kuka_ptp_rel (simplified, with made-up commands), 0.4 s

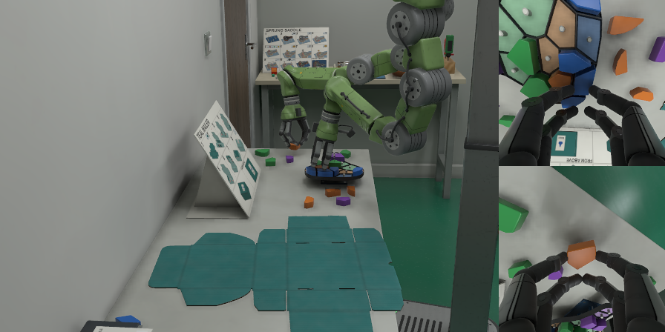R joints 11 24 34 29 146 121 -99, 562 -266 51, -17 16 -97, -69 -73 0, 37, tips 18 -27 146, 18 27 147, -18 8 141, -18 -8 141. L joints -36 -17 28 101 120 132 93, 392 28 85, 21 8 -97, -33 94 0, 20, tips 19 17 147, 18 -19 146, -18 -13 146, -18 12 147. Torso joints 760. Base. Camera -133 1894 769, 36 -87 -34, -93 -37 -3

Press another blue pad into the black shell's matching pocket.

R: PTP_REL {A1 0.92, A2 -4.81, A3 5.45, A4 5.87, A5 -0.90, A6 6.08, A7 12.88}
R: GRIP(22.4)
L: PTP_REL {A1 -0.88, A2 1.86, A3 -0.15, A4 -1.99, A5 -5.75, A6 5.51, A7 10.94}
L: GRIP(6.5)
L: SET_thumb({thumb_x 0.0, thumb_y -6.3, thumb_z 0.0})
L: SET_index({index_x 0.0, index_y 4.5, index_z 0.0})
L: SET_middle({middle_x 0.0, middle_y 5.6, middle_z 0.1})
L: SET_ring({ring_x 0.0, ring_y -4.3, ring_z 0.1})
